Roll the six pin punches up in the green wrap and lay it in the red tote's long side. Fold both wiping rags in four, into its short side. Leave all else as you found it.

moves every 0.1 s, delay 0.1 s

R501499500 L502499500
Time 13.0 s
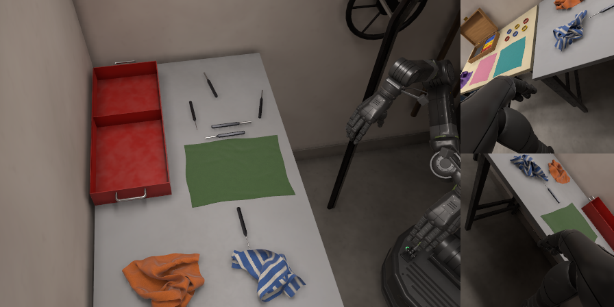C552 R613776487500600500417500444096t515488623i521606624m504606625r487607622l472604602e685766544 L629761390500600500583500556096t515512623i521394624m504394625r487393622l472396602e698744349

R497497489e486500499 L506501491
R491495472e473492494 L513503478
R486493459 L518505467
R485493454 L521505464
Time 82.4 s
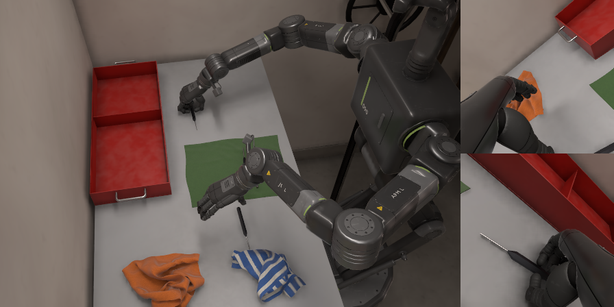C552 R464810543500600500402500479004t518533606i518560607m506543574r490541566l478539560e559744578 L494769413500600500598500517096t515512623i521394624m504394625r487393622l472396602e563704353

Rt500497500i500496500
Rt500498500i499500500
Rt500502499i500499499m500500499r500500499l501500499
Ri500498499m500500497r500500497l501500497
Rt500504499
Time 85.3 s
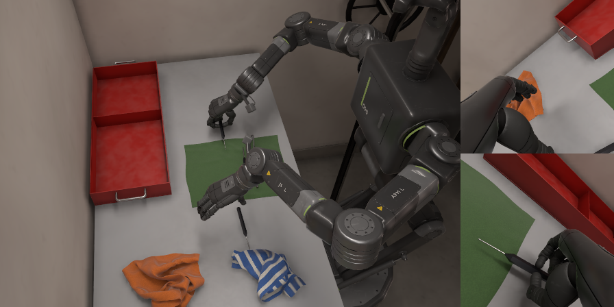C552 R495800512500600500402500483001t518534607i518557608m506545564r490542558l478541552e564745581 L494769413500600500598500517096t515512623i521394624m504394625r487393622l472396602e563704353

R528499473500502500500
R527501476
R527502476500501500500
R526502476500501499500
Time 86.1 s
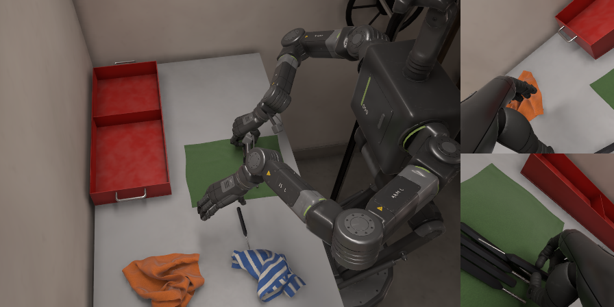C552 R515801492500600500401500486001t518534607i518557608m506545564r490542558l478541552e562757572 L494769413500600500598500517096t515512623i521394624m504394625r487393622l472396602e563704353

R526502477500502500500e495516480
R524502478
R523504479
R516506485
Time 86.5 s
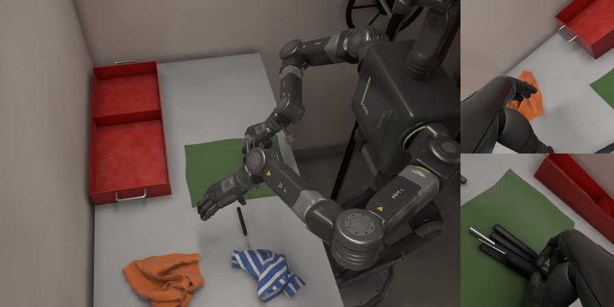C552 R524803483500600500401500488001t518534607i518557608m506545564r490542558l478541552e561764564 L494769413500600500598500517096t515512623i521394624m504394625r487393622l472396602e563704353

R509508493
R503508498
R501508500
R501506500
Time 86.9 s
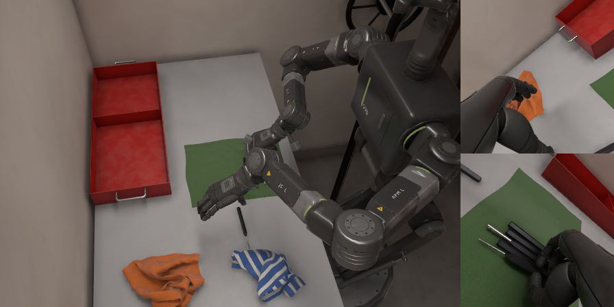C552 R526807481500600500401500488001t518534607i518557608m506545564r490542558l478541552e562766562 L494769413500600500598500517096t515512623i521394624m504394625r487393622l472396602e563704353

hold
hold
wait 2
Rt500501499i500498499
Rt500499500i500501500
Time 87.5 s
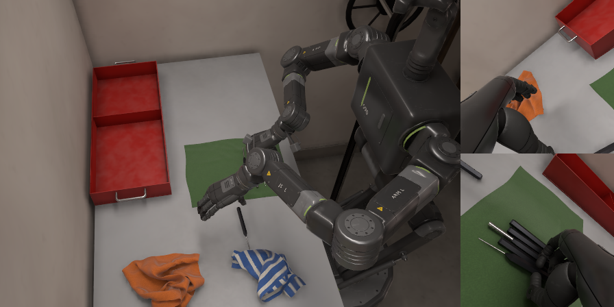C552 R526807481500600500401500488001t518534607i519557608m506545564r490542558l478541552e562766562 L494769413500600500598500517096t515512623i521394624m504394625r487393622l472396602e563704353

hold
Rt500498500i500502500
Rt500497500i499503500
Rt500495501i499506500
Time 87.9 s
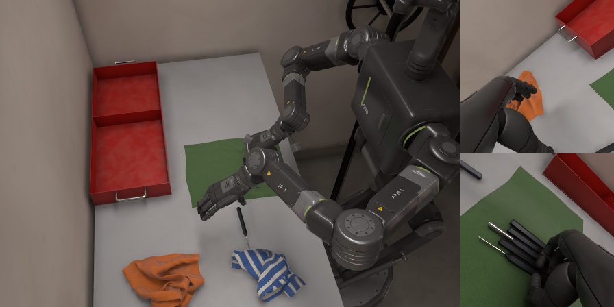C552 R526807481500600500401500488004t518532607i518558607m506545564r490542558l478541552e562766562 L494769413500600500598500517096t515512623i521394624m504394625r487393622l472396602e563704353

Rt500496500i499509500m500499505r500499504l500499503
R501499500500501500500i499509500m500500506
Ri500504500m500500506l500500503
Rm500500505r500500502l501499504
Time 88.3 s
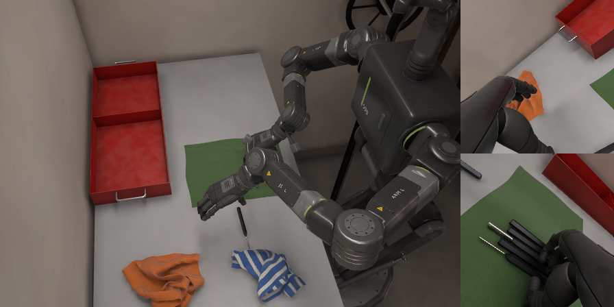C552 R526807481500600500401500489013t518528607i517568607m506544570r490541561l478541555e562767562 L494769413500600500598500517096t515512623i521394624m504394625r487393622l472396602e563704353

Ri500498501m500499504r500500502l501498503
Rl501499503
Rr500500502
Rr500500502l500500501
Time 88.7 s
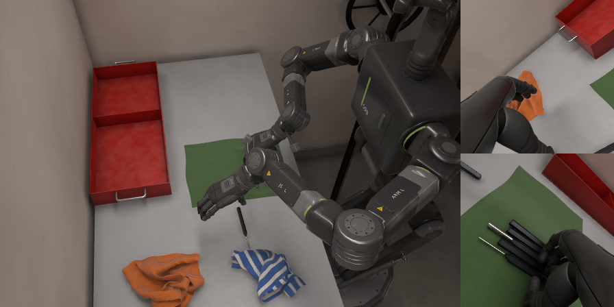C552 R526807481500600500401500489012t518528607i517566608m506543574r490541564l479539559e562767562 L494769413500600500598500517096t515512623i521394624m504394625r487393622l472396602e563704353

hold
Rr500500502
Li499500500m500513500r500505501
Li497500500m500539491r500528499l501515506
Li495500500m501557468r501560478l505546502
